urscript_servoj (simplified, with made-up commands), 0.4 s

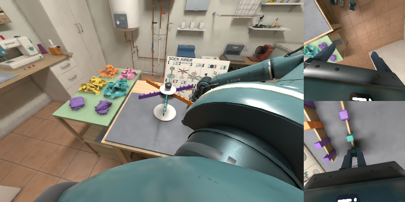R joints 45 112 -83 120 -94 52 154, 216 -503 62, 0 0 -100, -59 81 0, 15. L joints -26 142 59 87 -43 107 -138, 387 228 506, 0 0 -100, 0 100 0, 110. Torso joints 442. Base. Head -42 44. Camera 90 -55 544, 54 -48 -69, -67 -74 0
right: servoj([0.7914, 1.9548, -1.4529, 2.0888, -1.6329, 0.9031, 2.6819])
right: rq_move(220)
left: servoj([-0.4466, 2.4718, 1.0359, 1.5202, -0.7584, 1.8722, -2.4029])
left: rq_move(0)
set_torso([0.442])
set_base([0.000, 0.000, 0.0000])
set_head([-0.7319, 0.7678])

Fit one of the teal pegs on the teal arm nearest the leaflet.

right: servoj([0.8303, 2.0662, -1.3215, 2.1453, -1.5045, 1.0433, 2.6140])
right: rq_move(255)
set_base([0.000, 0.000, -0.0001])
set_head([-0.7295, 0.7670])
